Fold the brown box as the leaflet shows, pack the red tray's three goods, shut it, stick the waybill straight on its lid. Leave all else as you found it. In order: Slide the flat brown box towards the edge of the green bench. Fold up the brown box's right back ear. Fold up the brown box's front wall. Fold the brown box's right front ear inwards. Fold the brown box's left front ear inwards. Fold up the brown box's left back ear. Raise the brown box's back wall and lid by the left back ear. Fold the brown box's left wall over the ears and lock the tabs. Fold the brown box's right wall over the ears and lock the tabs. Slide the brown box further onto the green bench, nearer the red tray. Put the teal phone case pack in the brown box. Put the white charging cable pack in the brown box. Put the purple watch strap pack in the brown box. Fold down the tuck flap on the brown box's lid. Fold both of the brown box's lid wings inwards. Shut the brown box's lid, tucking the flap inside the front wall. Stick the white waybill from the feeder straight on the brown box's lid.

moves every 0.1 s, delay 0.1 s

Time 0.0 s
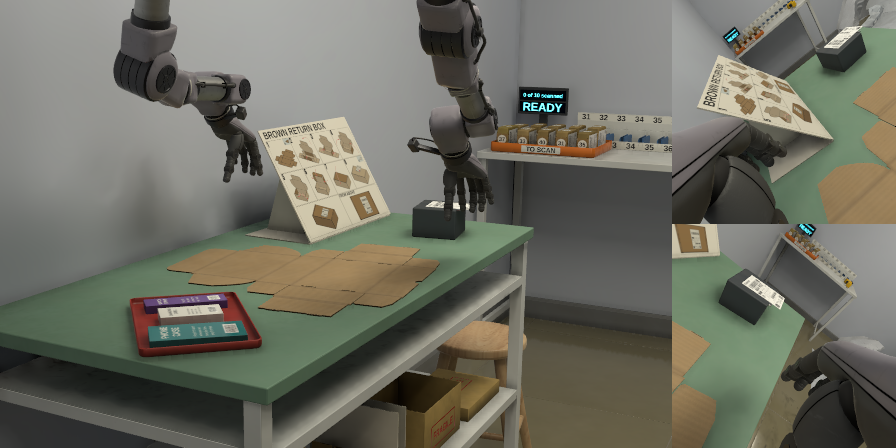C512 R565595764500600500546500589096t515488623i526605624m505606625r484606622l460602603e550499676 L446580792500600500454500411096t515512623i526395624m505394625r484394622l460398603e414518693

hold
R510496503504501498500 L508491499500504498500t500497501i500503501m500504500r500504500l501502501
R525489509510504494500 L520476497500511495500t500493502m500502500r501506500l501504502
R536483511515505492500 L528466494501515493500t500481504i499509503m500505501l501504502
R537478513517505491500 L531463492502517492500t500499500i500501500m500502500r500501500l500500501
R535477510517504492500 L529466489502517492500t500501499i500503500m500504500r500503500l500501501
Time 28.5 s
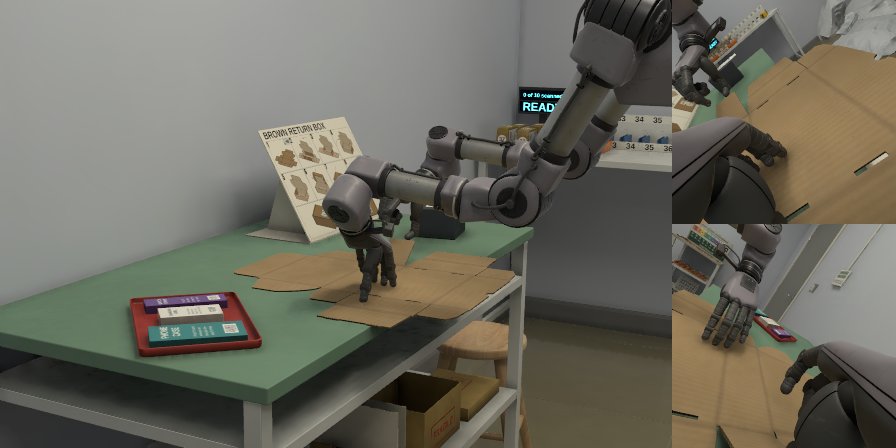C512 R532610776475593472428463441037t516511614i524582616m505543574r489540566l473538560e625564759 L520624710501600504457504410096t515513623i526395624m505393625r484393622l460398603e580568658

R493496481 Lt500496501
R492500479
R491504477498501500500 Lt500495501
R490508475t499500503
R490511473498500500500t497497504 Lt500494501
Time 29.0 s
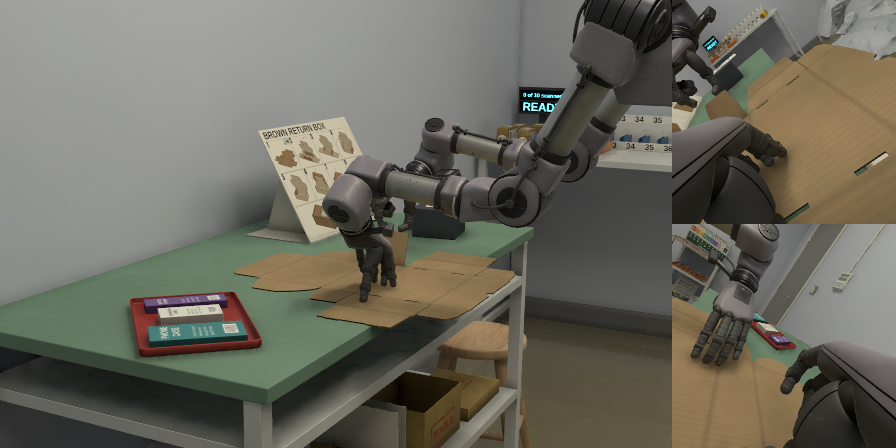C512 R527606767476593472427463442030t519517611i524582616m505543574r489540566l473538560e622565753 L520624710500600503457503410096t515513622i526395624m505393625r484393622l460398603e580568658

R489513471t495492504 Lt500494501
R489516472t494487504
R488515474t497493501 Lt500497501
R490518478t498495501 Lm500504503
R493520482t499498500 Lm500505503
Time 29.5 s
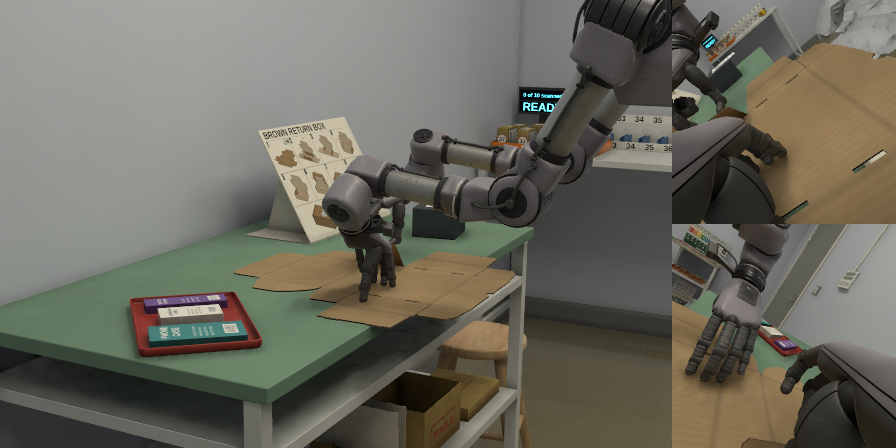C512 R520612753476592470427463442039t514508616i524582616m505543574r489540566l473538560e617564744 L520624710500600503457503410096t515511623i526395624m505391625r484393622l460398603e580568658

R496518488
R498516492t500501499
R500512496t501502499 Lm500505502
R501508498t501503499
hold
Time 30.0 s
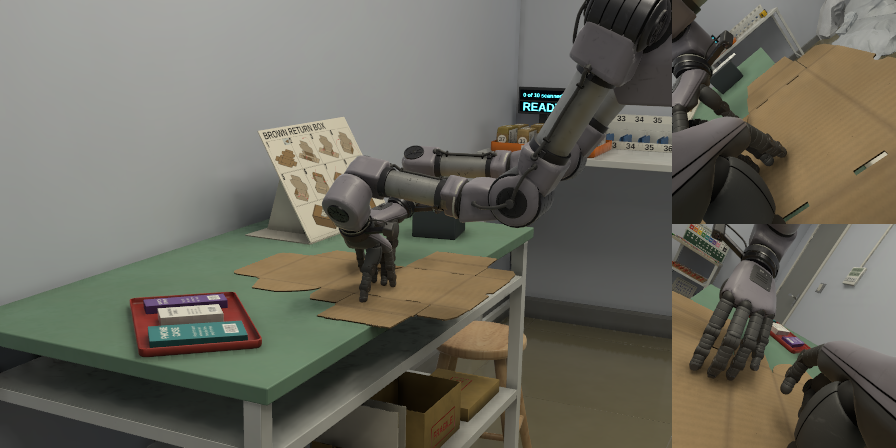C512 R518619749476592471427463442039t514508615i524582616m505543574r489540566l473538560e614563743 L520624710500600503457503410096t515513623i526395624m505393625r484393622l460398603e580568658

Rt501502500 Lt500495501
hold
Lm500505503
hold
R503497500
R505486504
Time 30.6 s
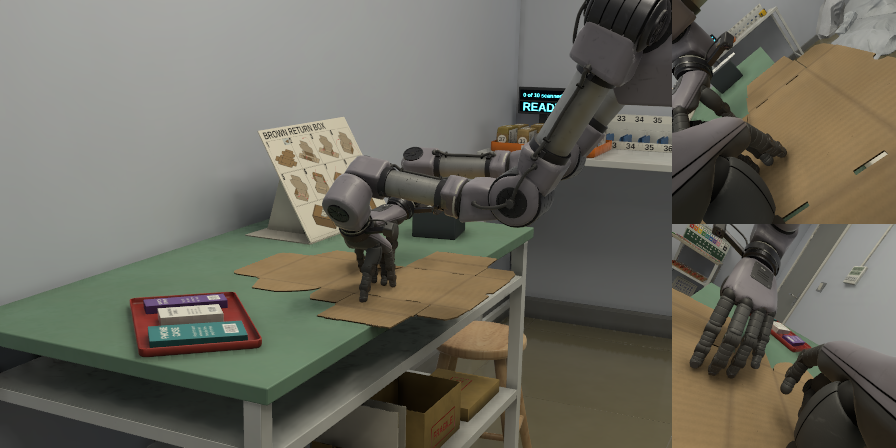C512 R518619748476593471427463442036t515511614i524582616m505543574r489540566l473538560e614563743 L520624710500600503457503410096t515512623i526395624m505392625r484393622l460398603e580568658

R509477511t501500501
R513474521 Lm500507504
R517477528 Lm500508504
R519484533
R527493528t499500499
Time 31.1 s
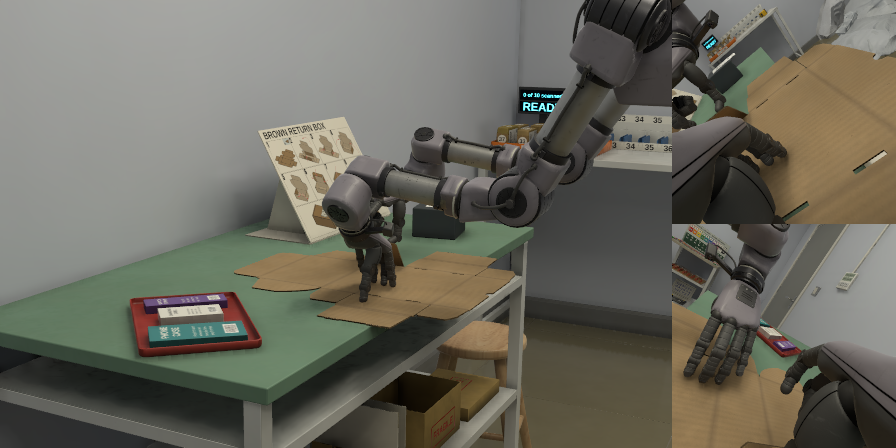C512 R523608759475592471428462442036t516511615i524582616m505543574r489540566l473538560e620565748 L520624710500600503457503410096t515512623i526395624m505392625r484393622l460398603e580568658

R540498516499501500500 Lm500509503
R550502498498504499500
R551506483496508498500
R547507473494511498500 Lm500509503
R546508469493512497500
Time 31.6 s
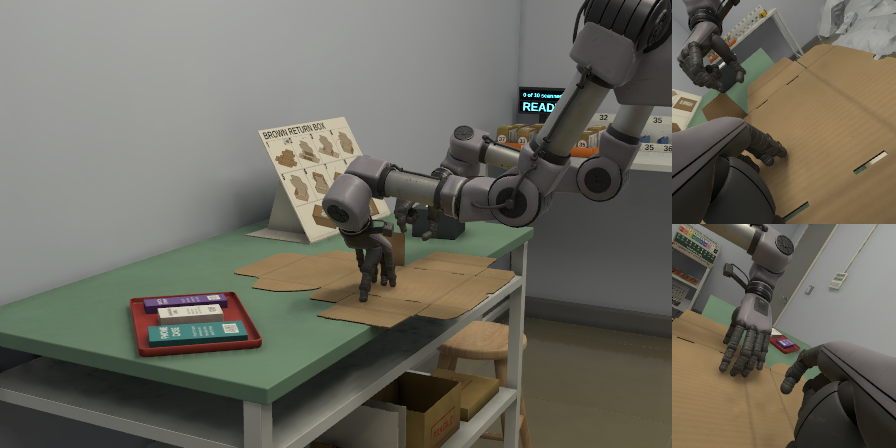C512 R545608758474592469422461451036t515511614i524582616m505543574r489540566l473538560e643575744 L520624710500600503457503410096t515512623i526395624m505392625r484393622l460398603e580568658

R547508467493512497500
R545508468493512498500 Lm500510503
R546508467493513497500
R546508468493513497500
R545508468494512497500
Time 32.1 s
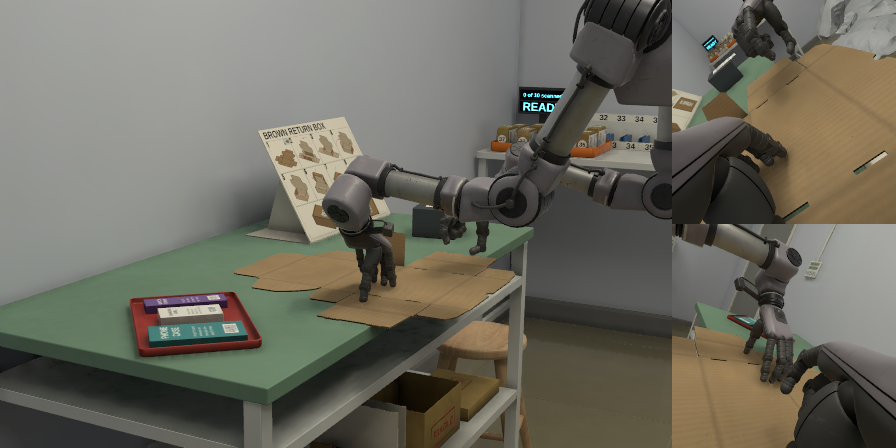C512 R568612742471589465411461476036t515511614i524582616m505543574r489540566l473538560e671578723 L520624710500600503457503410096t515512623i526395625m505392625r484393622l460398603e580568658

R541509471494511498500
R535513474494510498500 Lm500510503
R526520481496507498500 Lm500511503
R514526488498504499500
R504531494
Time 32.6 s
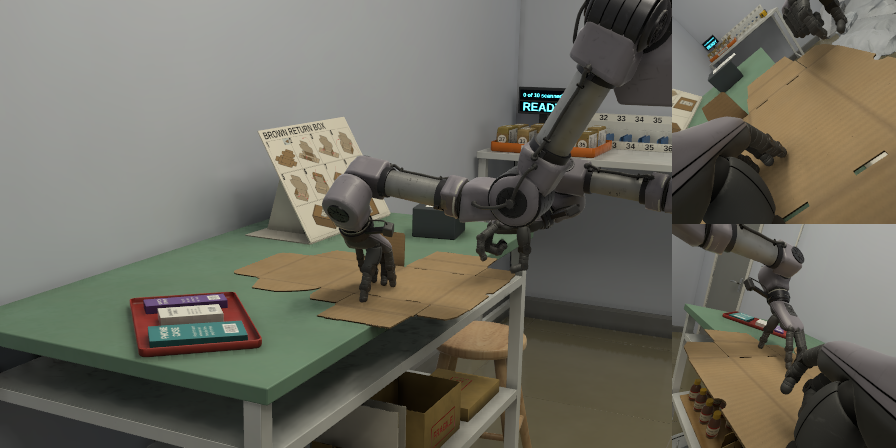C512 R583620731468587463408462492036t515511614i524582616m505543574r489540566l473538560e686572708 L520624710500600503457503410096t515512623i526395624m505393625r484393622l460398603e580568658

R495527499
R486516505
R484506506 Lm500512503
R491501504
R499501501
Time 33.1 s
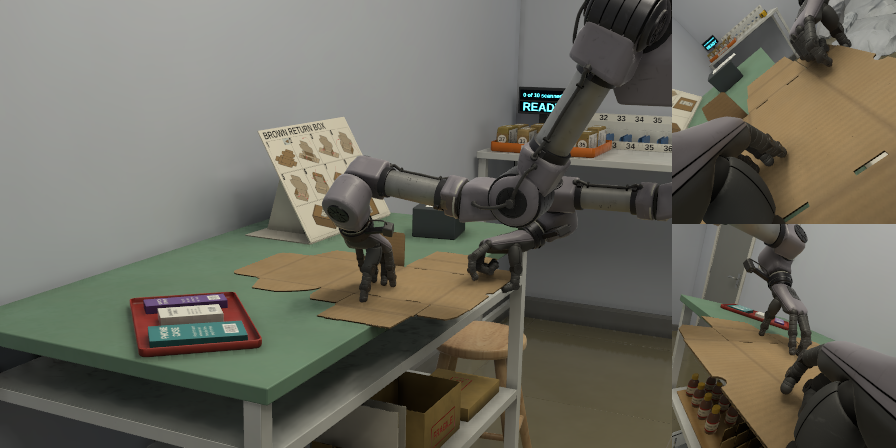C512 R577627732468587462408462492037t515511614i524582616m505543574r489540566l473538560e680575711 L520624710500600503457503410096t515512623i526395624m505393625r484393622l460398603e580568658

hold
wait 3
R504501500
Rt500499501 Lm500512503
R504501500 Lm500513503
Lt499495501
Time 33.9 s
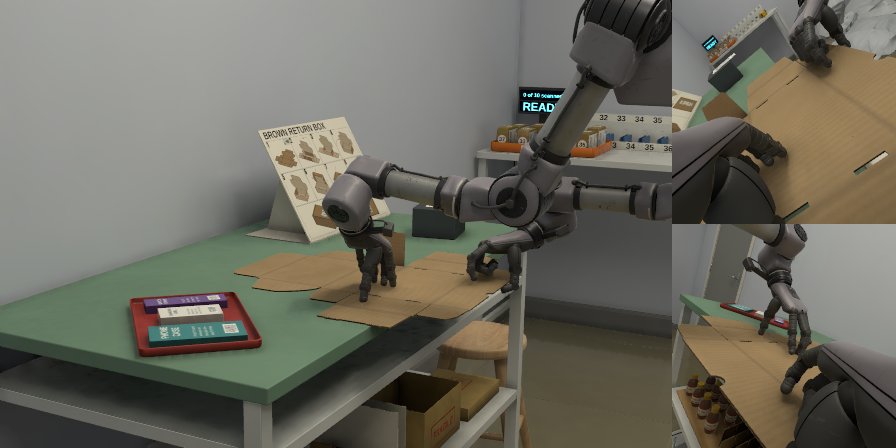C512 R578627732468587462408463492037t515510615i524582616m505543574r489540566l473538560e681575711 L520624710500600503457503410096t515512623i526395624m505393625r484393622l460398603e580568658

hold
Rt500501499
R502500500
R501499501
R500496501
R499489501502498500500 Lm500513503
R499482500503495500500
R496476501503493500500
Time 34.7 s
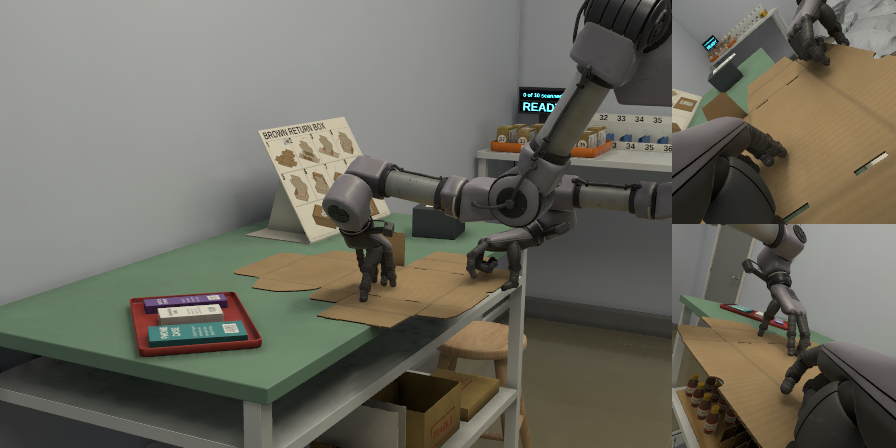C512 R577624732468587463408463490037t515510614i524582616m505543574r489540566l473538560e680575711 L520624710500600503457503410096t515513622i526395624m505393625r484393622l460398603e580568658

R492474503504492500500
R488473505504491501500t500501500
R484474507504491501500
R480477509504491501500 Lm500514503
R476482510504490501500t499503499
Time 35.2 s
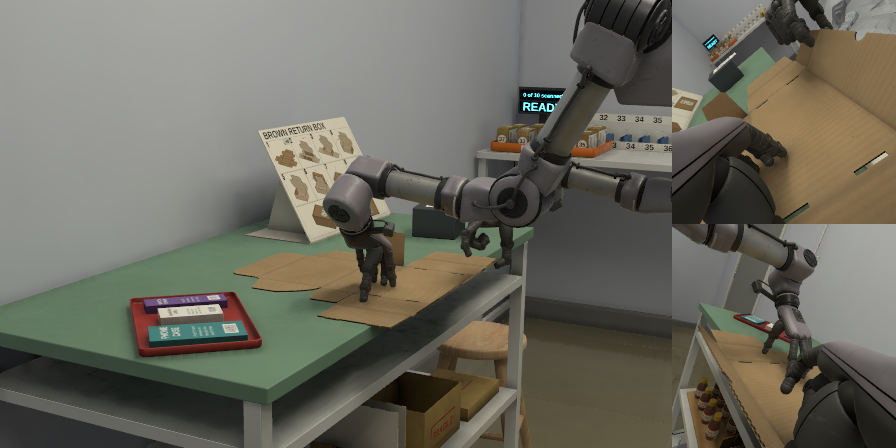C512 R572612734472590465411463475039t516509615i524582616m505543574r489540566l473538560e670577714 L520624710500600503458503409096t515513622i526395624m505393625r484393622l460398603e580568658

R475488511504490501500t498503499
R474494512504490502500
R474501511504491502500t497503499
R476506511504491502500t497503499
R479510509503492502500t497503499
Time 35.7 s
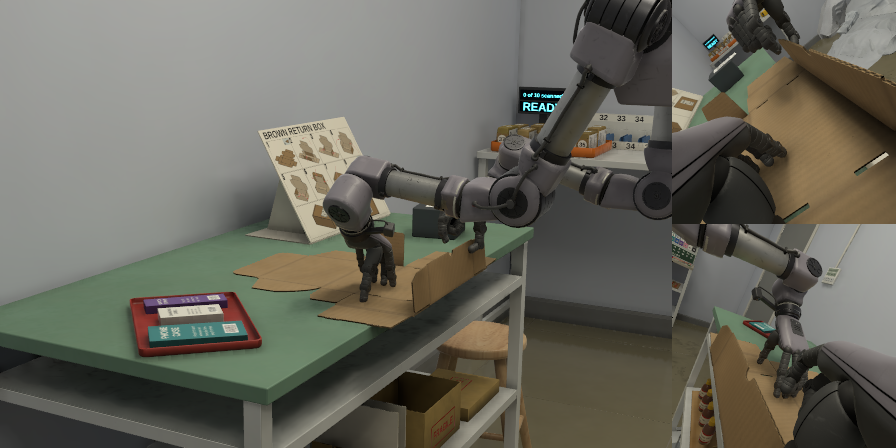C512 R559609739476591467417463458038t517510615i524582616m505543574r489540566l473538560e655578724 L520624710500600503458503409096t515513622i526395624m505393625r484393622l460398603e580568658

R483511508503493502500 Lm500514504
R491508505
R497504502t496502500
hold
hold
